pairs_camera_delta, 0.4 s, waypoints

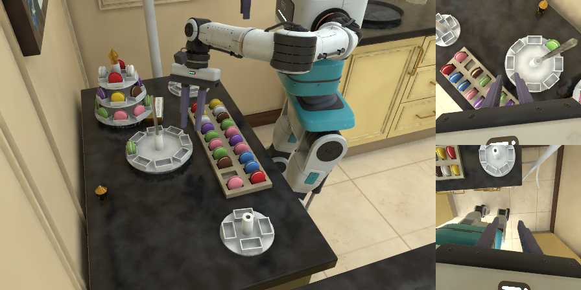R 101 -492 1303, 1 77 64, -10 -63 77, 50. L -78 -59 1006, -11 93 35, -95 -21 25, 31. Base. Camera 707, -1 -77 -64

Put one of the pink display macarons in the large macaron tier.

R: position x=+0 y=+0 z=+0 rotation rx=+0.1 ry=+0.0 rz=+0.1 | L: position x=+58 y=+53 z=-47 rotation rx=+0.7 ry=+19.5 rz=+15.1
